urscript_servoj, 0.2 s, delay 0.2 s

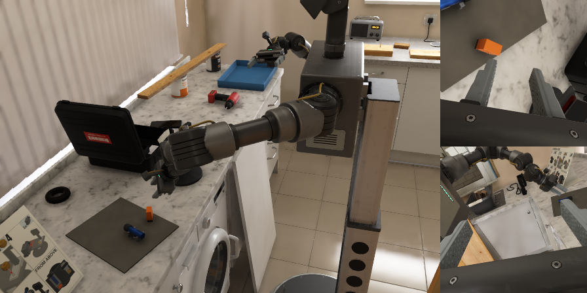R joints -2 58 35 135 -53 46 -89, 338 -275 1356, 14 99 -7, 97 -15 -17, 110. L joints 93 45 -123 106 -27 -28 -7, 615 269 1064, 59 -20 -78, 41 -77 50, 42. Torso joints 926. Base. Camera 7 1314 1927, 28 -82 -51, -95 -29 -5
servoj([-0.0413, 1.0112, 0.6070, 2.3586, -0.9254, 0.8013, -1.5542]) # right
rq_move(0) # right
servoj([1.6294, 0.7922, -2.1472, 1.8519, -0.4700, -0.4943, -0.1191]) # left
rq_move(158) # left
set_torso([0.926])
set_base([0.000, 0.000, 0.0000])

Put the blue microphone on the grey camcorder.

servoj([-0.0388, 1.0117, 0.6070, 2.3585, -0.9253, 0.8015, -1.5516]) # right
servoj([1.5050, 0.9497, -2.1416, 1.8245, -0.1968, -0.4827, -0.9159]) # left
set_torso([0.925])
